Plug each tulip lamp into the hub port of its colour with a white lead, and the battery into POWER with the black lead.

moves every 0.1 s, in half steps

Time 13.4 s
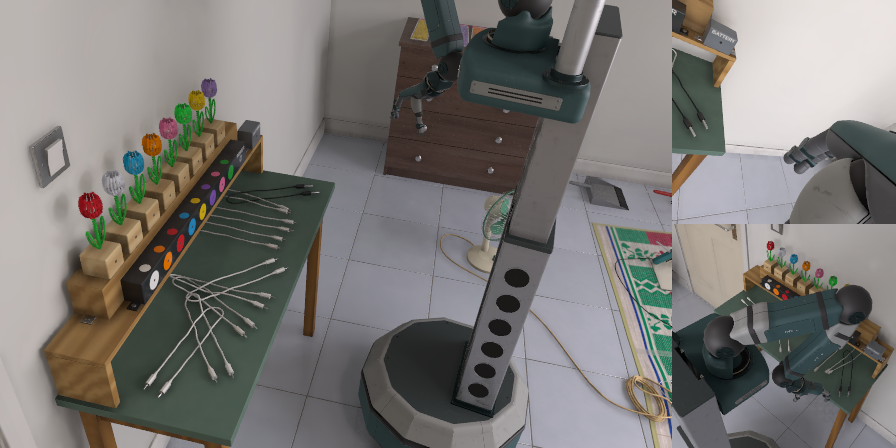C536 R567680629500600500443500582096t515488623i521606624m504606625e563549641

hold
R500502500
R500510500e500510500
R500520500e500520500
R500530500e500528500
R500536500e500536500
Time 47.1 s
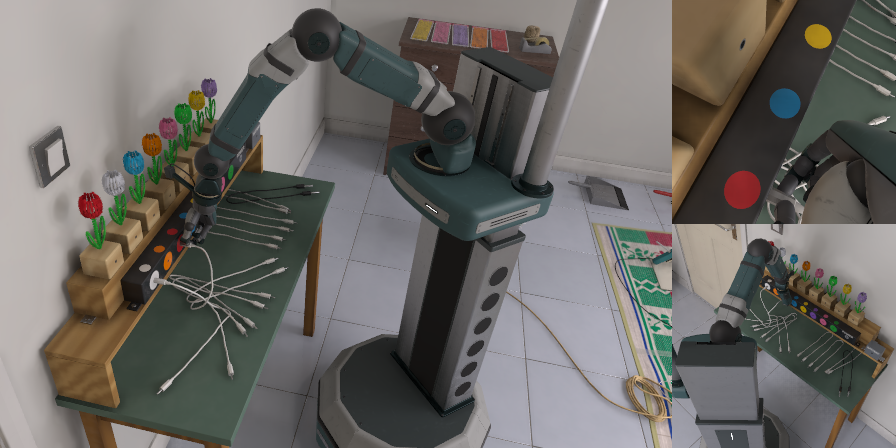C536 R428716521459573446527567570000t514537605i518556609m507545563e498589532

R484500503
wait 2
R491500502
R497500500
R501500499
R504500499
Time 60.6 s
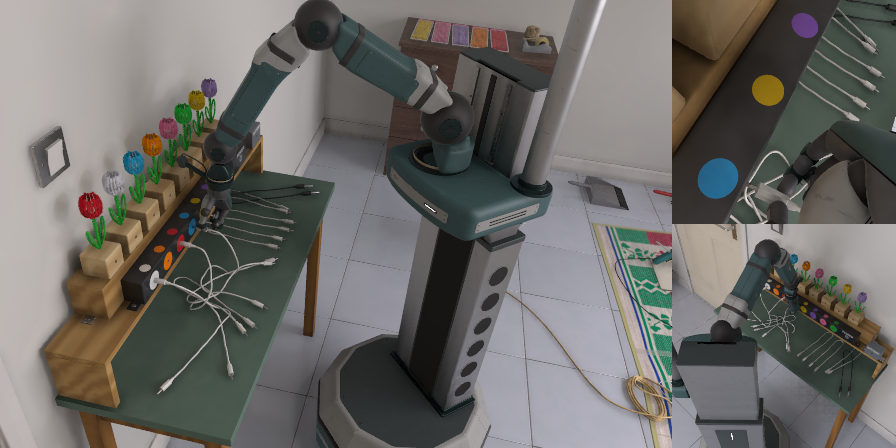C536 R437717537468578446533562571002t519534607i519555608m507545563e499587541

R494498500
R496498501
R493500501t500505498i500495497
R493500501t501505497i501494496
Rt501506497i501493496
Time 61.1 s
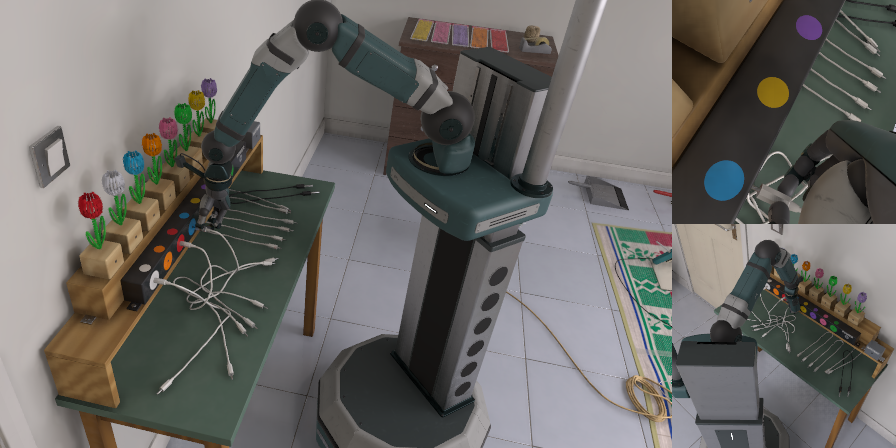C536 R436717537468578446533562571001t517534607i519555608m507545563e499587541

Rt502507497m500500499
Rt502508497i502492496
Rt502508496
Rt502511495i502489494m500500501
R497500500t503519488i503482487m500499502
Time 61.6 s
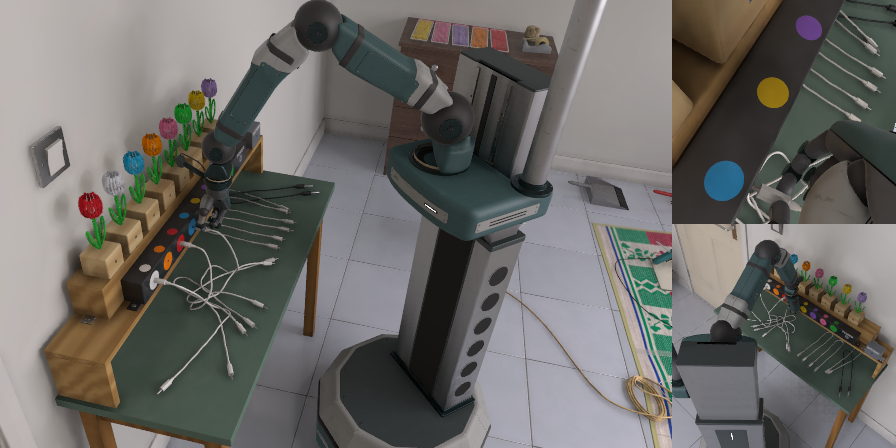C536 R436717537468578446533562571000t517535606i520555608m507545563e499587541

Rt505527481i505476479
R494500500m499500500
R487500501t505527481i506475480m500501499
R481498503
R477498505m500500499
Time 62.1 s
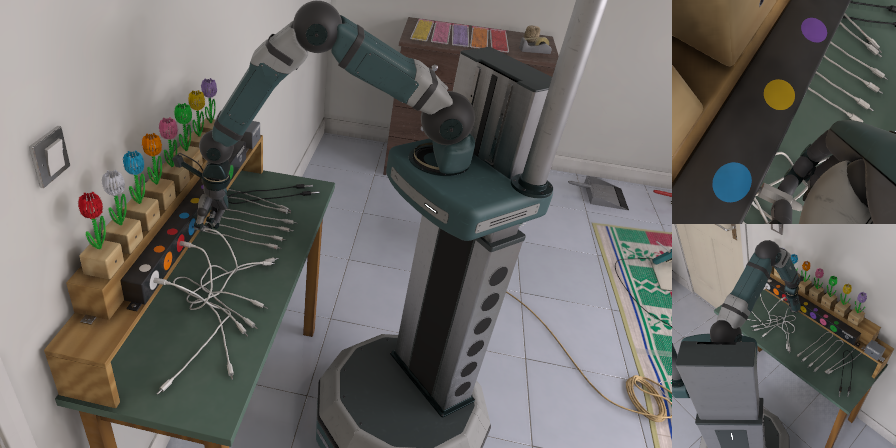C536 R434717537468578446533562571000t516536605i519555607m507545563e498588541

R476498503
R473498503500500503500
R476498503
hold
hold
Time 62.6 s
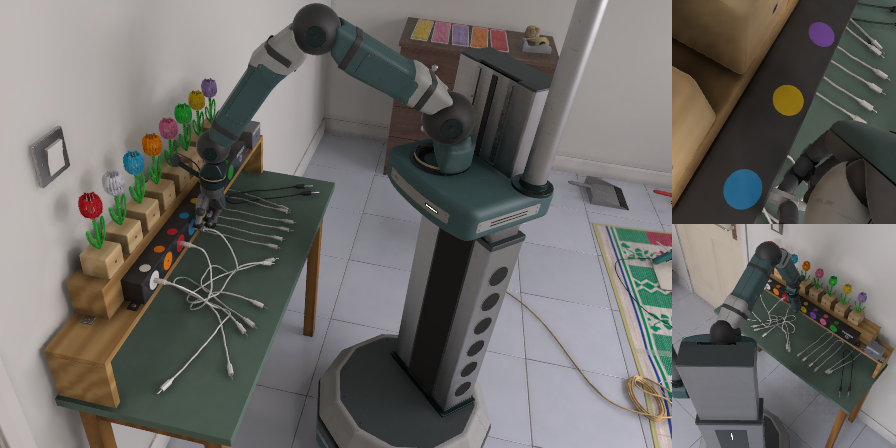C536 R433717537468578447533562571000t512538604i519555608m506545563e498590541

R490496501t508519488i505479485
R499496499t503507497i502492496
R499498499t500499500i500501500
R497498497t499497500i499502499
R500500497500500508500t499495501i499504499
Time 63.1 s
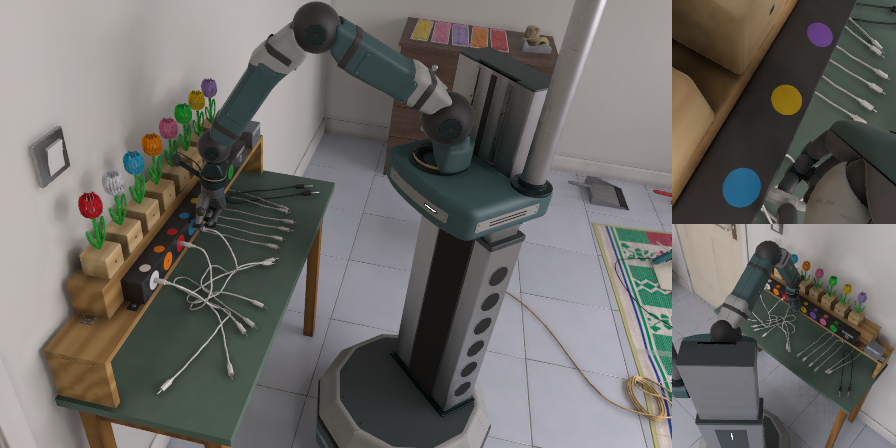C536 R433717537466578447532563571001t511535605i518558608m506545563e498589541

R503502497501504518500t503491502i499507499m500499505
R507504499499506528500t505493501i499508499m500499506
R510504499500508535500t505498501i499504500m500500506
R510502499499508531500m500500506
R507500499499506523500t502502500i500499500m500500505
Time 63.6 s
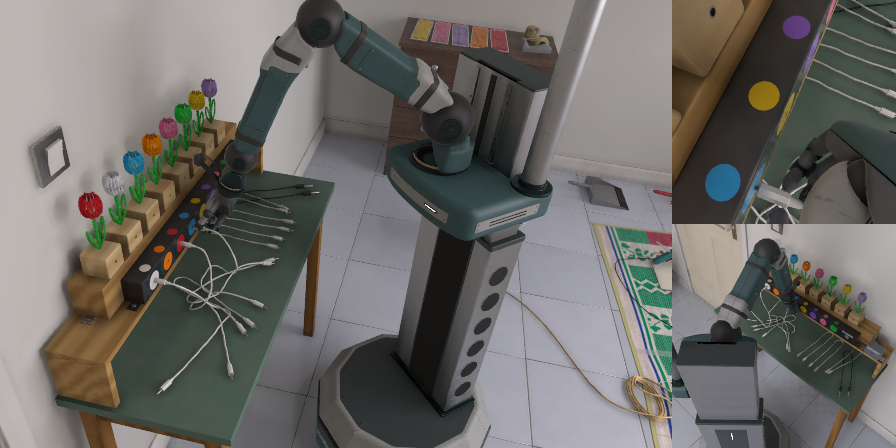C536 R434717537446567449520569569011t516529606i517565608m506544570e500585541

R503500500499504514500t501501500i500499500m500499504
Rm500500502
R501500501500500500500
hold
R500500500t500504500i500495500
R499502499
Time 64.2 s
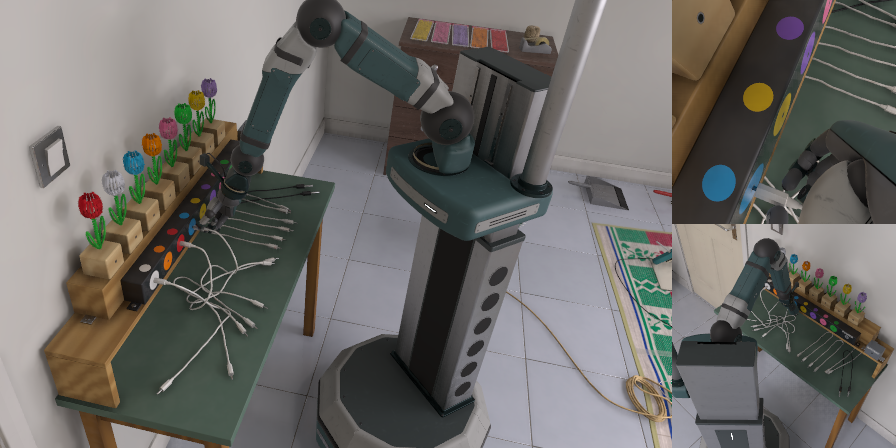C536 R434717537441563449516571569008t517531606i518563608m506544574e500585541

Ri500495500
R500502500t501502500i501495500
Rt500498500i500495500
Rt500497500i501495500
Rt500500499i500498499
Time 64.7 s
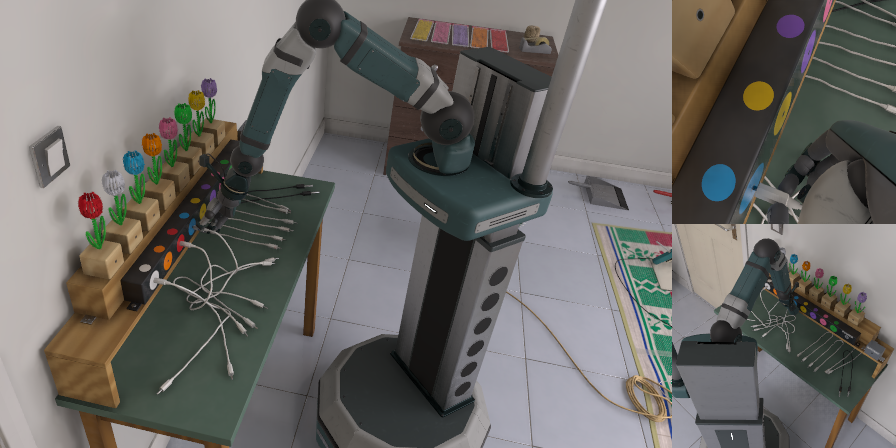C536 R434718537441563449516571569003t517532607i518556608m506544574e500585541

Rt501505498i501496497m500500498
R501498499t501509496i501494495m500500497
Rt501509496i502493496m500500497
Ri502492496m500500497
Rm500500497
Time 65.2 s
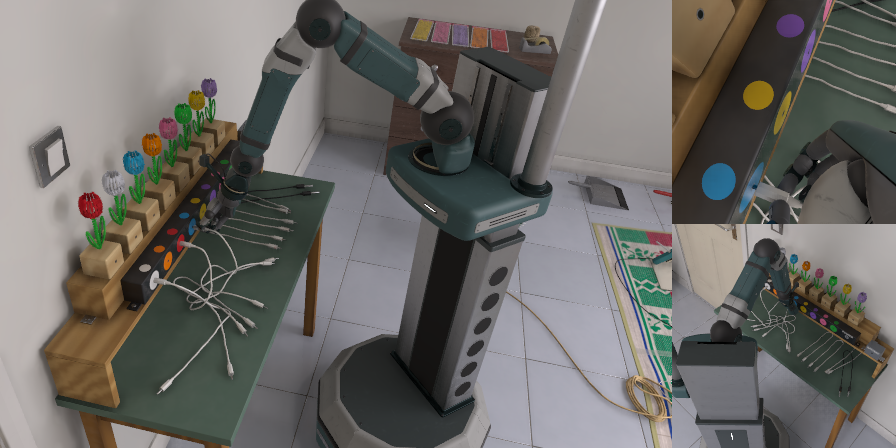C536 R434718537441563449516571569000t518535605i520555607m506544570e500585541

Rm500500497
Rm500500497
hold
R499498501m500500497
hold
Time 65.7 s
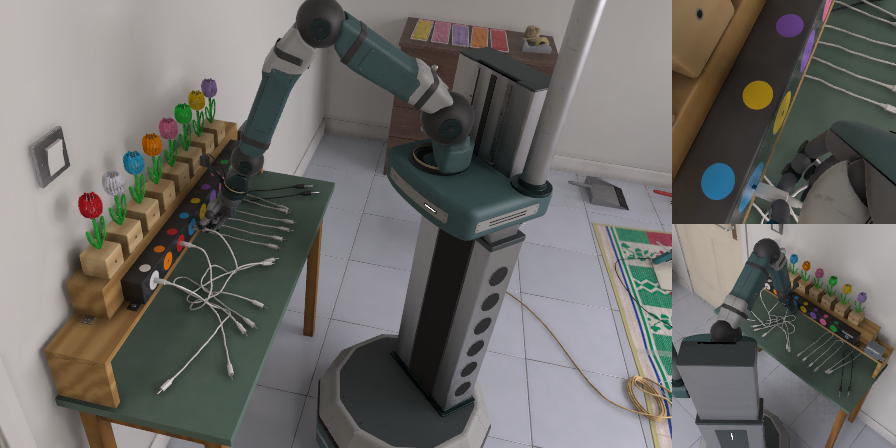C536 R434718537441563449516571569000t518535606i520555608m507544566e500585541

hold
R494498500t501514493i501486491m500501499
R492496500t503523485i503478483
Rt504526482i505476480
Rt504526482i505475479m500500499
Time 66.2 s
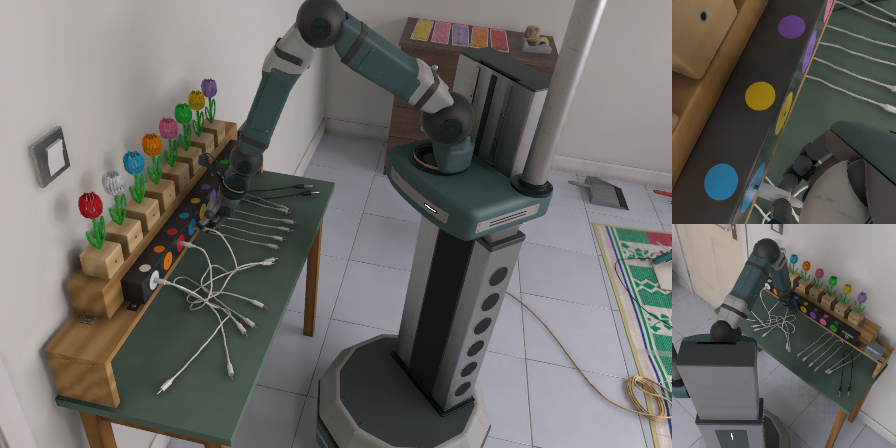C536 R434717537441563449517571569000t517536605i519555607m506545564e500585541

Ri506475480
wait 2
R492500500
R489500499
R489498499
hold
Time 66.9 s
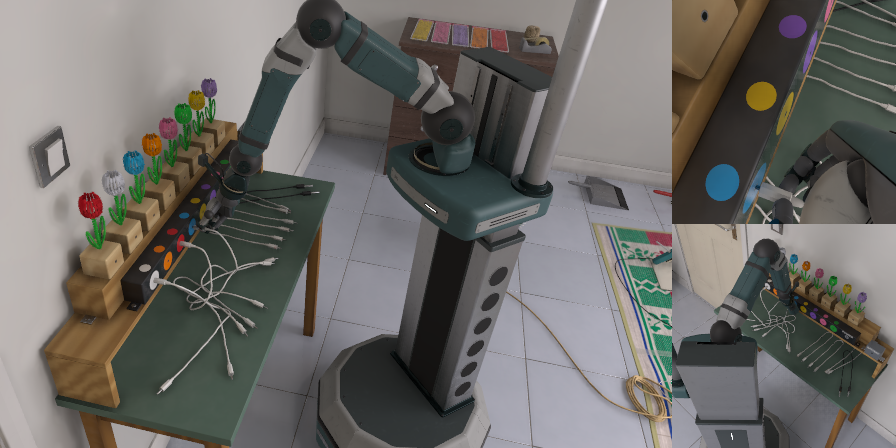C536 R433717537441563449517571569000t516537605i519555607m507545563e500586541

hold
R487498498
R485498498
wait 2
R482496498
R479496498
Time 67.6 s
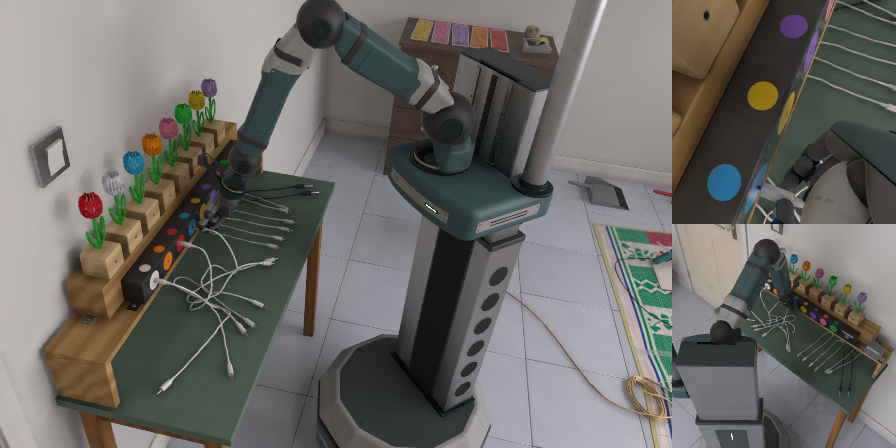C536 R433717537441563449517571568000t515537604i519556607m507545563e500586541

hold
hold
R482496498501496501500
hold
hold
R479496498
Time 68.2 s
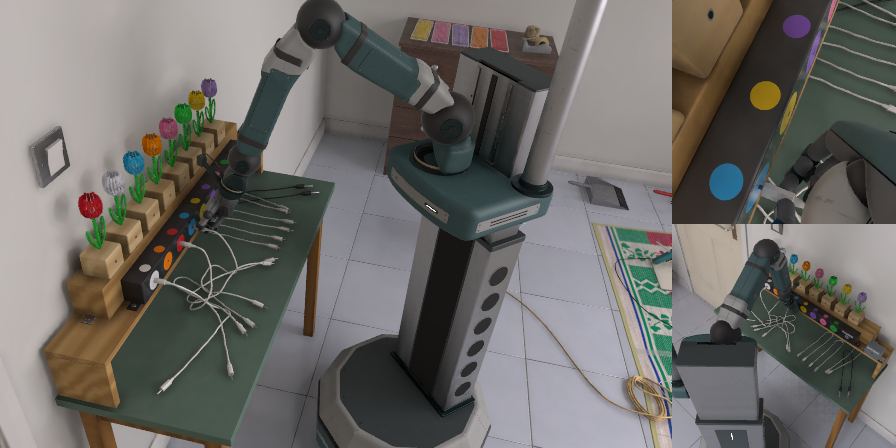C536 R433717536442563449517571569000t515538604i519556607m507545563e500586541

hold
R479494498
hold
hold
hold
R476496497
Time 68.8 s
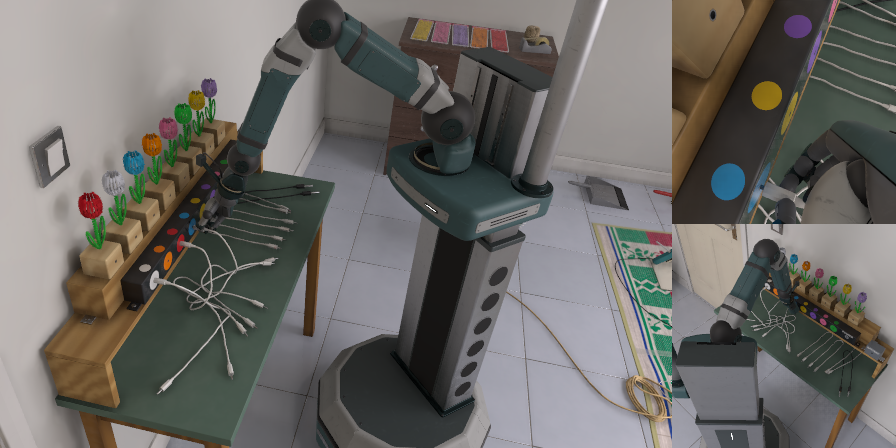C536 R432717536442563449517571569000t515538604i519556607m507545563e500586540

R475494499
R479496498
hold
hold
R489496497
R496496496
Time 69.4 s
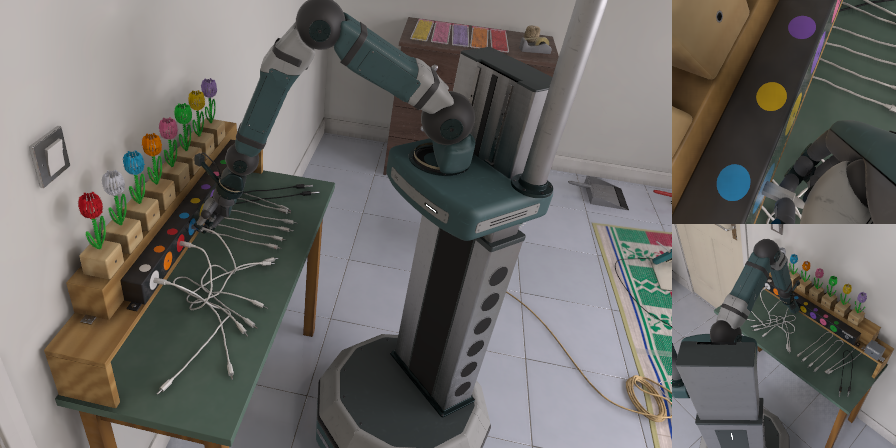C536 R432717536442563449517571569000t515538604i519556607m507545563e500586540

R497496494
R500496494
hold
hold
Rt503519488i505479485
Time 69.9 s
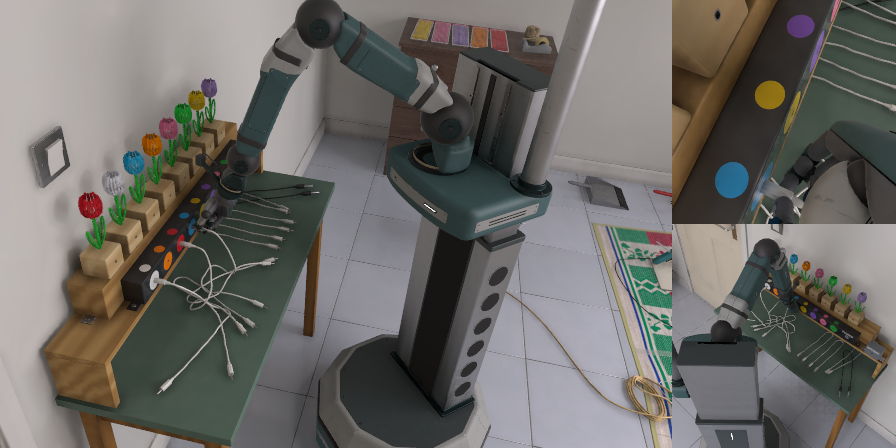C536 R432717536442563449516571569000t517538604i519556608m507545563e500586540

Rt501507497i502491496
Rt500499500i500501500
Rt500496501i500502500
Rt500494501i499503499
Rt499486500i498513498m500499505
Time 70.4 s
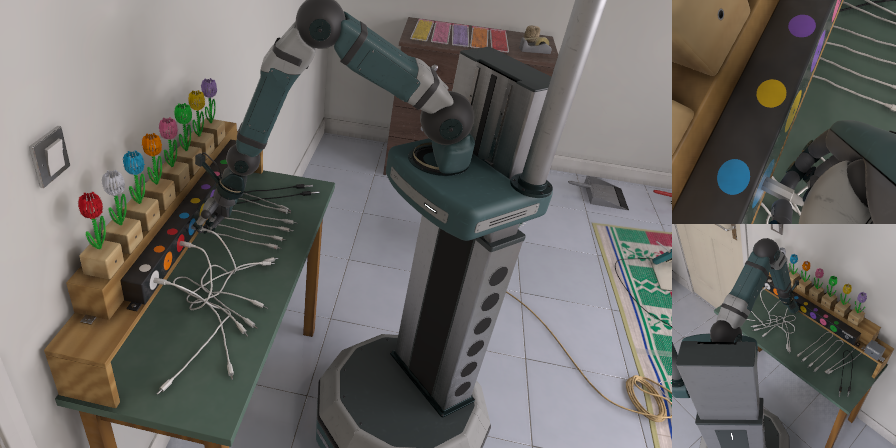C536 R432717536442563449516571569003t517535605i518561609m507545563e500585540

Rt500488501i498514498m500500506
Rt500492501m500500506
R500500503i499502500m500500506
Ri500498501m500499505
hold
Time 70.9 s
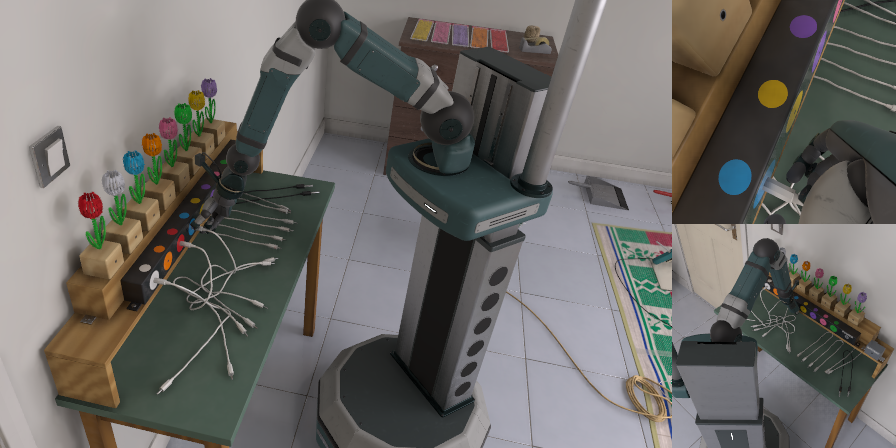C536 R432717536442563449516571569020t517523606i517573607m507543572e500585540

Ri500498500m500500502
R501498499m499501502
R510490496500498500500
R522480494504492502500
R546476485510472505500
